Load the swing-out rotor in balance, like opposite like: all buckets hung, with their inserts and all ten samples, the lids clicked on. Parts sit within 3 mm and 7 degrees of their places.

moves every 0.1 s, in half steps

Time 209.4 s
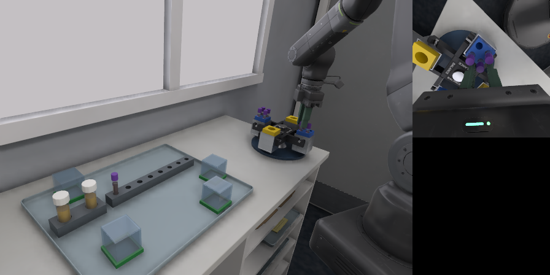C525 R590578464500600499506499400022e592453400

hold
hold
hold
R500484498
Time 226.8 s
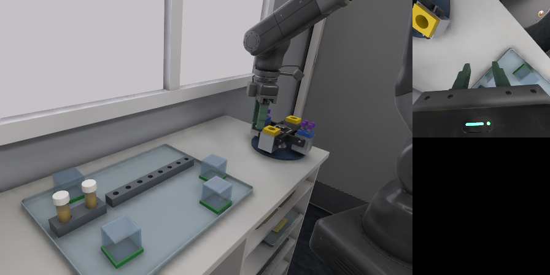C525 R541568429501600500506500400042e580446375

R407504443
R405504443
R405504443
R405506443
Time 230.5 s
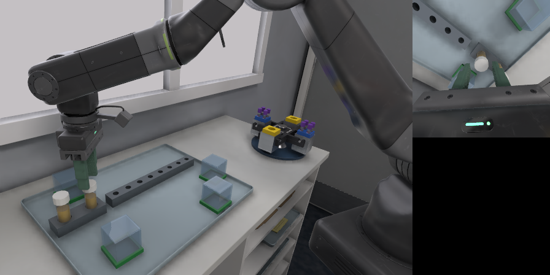C525 R442586371500600500506500400042e521482353

R504524501
R502518500
R502512500
hold
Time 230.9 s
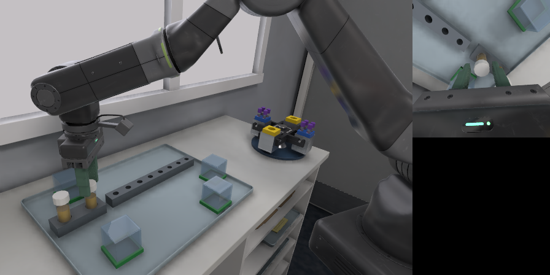C525 R442590371500600500506500400042e520484353

R502500498
R502498498500500500495
hold
hold
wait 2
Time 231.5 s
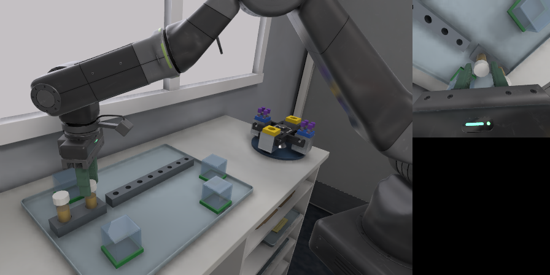C525 R442590371500600500506500400037e519484353

R502498500500500500495
hold
R502498500500500502495
hold
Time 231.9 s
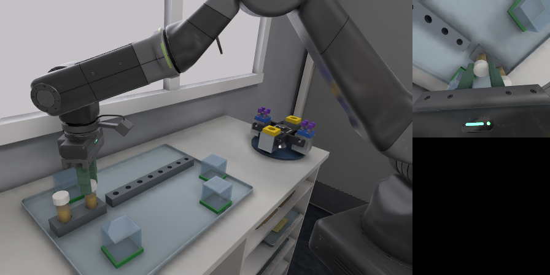C525 R442590371500600500506500400028e520484353

R502498500500500500495
hold
R502498498500500500495
hold
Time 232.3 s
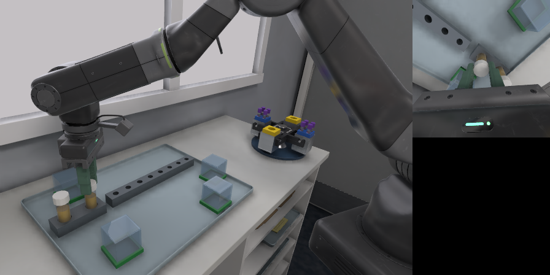C525 R442590371500600500505500400028e520484353

hold
hold
R502484500
R502466500
R504450503
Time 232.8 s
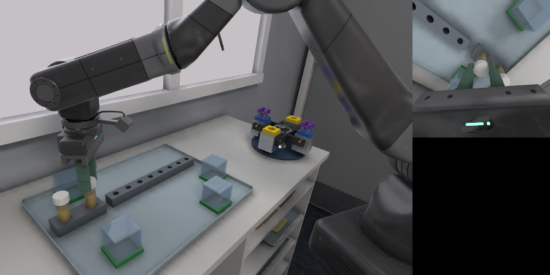C525 R442587371500600500506500400028e521482353

R509444505
R528448518
R550458535
R570464552
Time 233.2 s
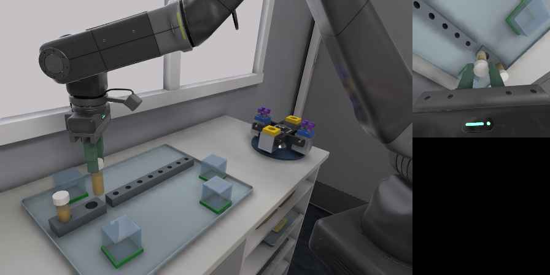C525 R447576375500600500506500400028e527475355

R581468559
R586472564
R588476564
R588478564
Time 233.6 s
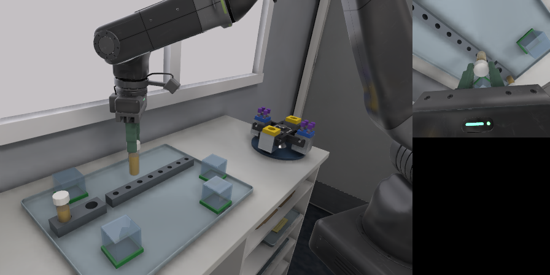C525 R465571389500600499506500400028e540464361

R588478564
R590480564
R590482564
R588484566
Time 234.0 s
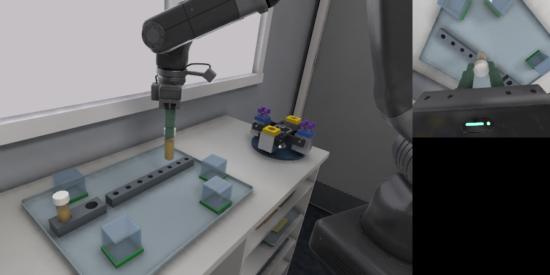C525 R484567403499600499506499400028e552456367

R588484566
R590484564
R590484564
R590486564
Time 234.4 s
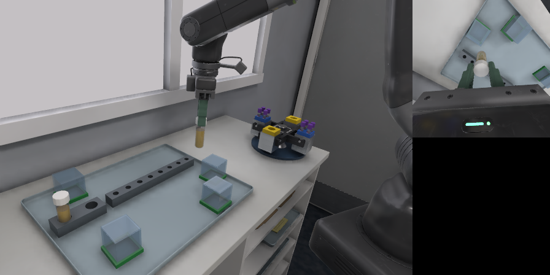C525 R503564417499600499506499400028e563451371

R588488564
R588488566
R590490566
R590490566
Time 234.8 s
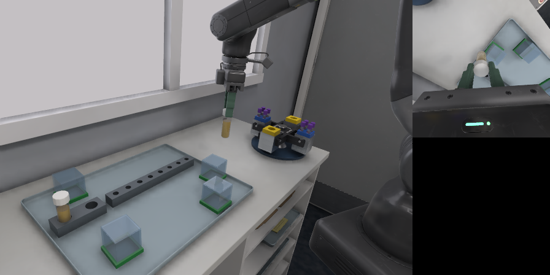C525 R523561432499600499506499400028e572448376

R590492564
R590492564
R588494564
R588496566
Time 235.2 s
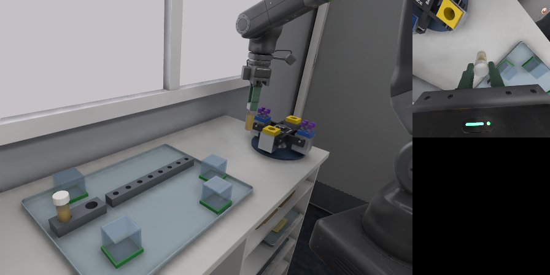C525 R542560446499600499506499400028e580447381

R588498566
R583502561
R572504552
R554506537
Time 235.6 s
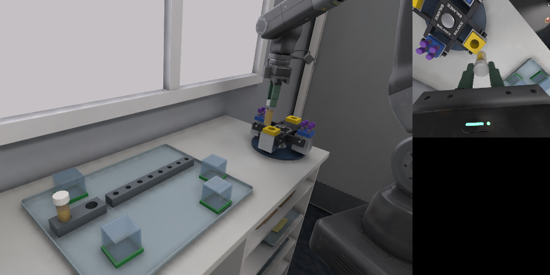C525 R560561459499600499506499400028e584449388

R535506525
R517504510
R506500501
hold
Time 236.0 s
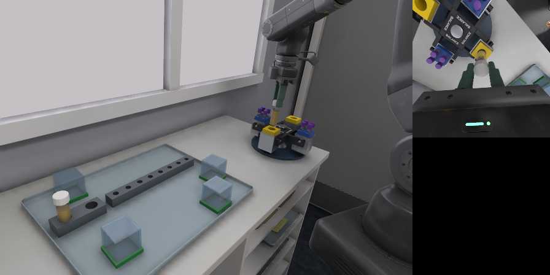C525 R564562463500600500506500400028e585449390

hold
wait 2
R499498496
hold
hold
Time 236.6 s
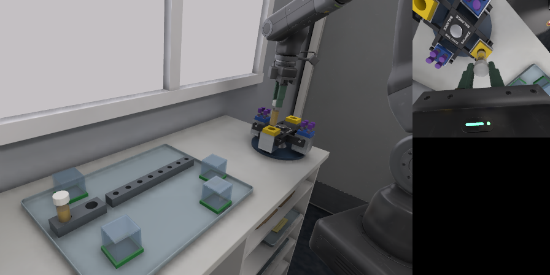C525 R564561462500600500506500400028e585449390

hold
R500508498
R500516498502500500500
R500522498
R500522498
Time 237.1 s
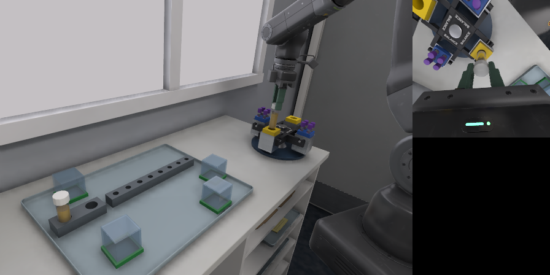C525 R564565462500600500506500400028e584450391

R500528498
R502534498
R502538498
R502536498
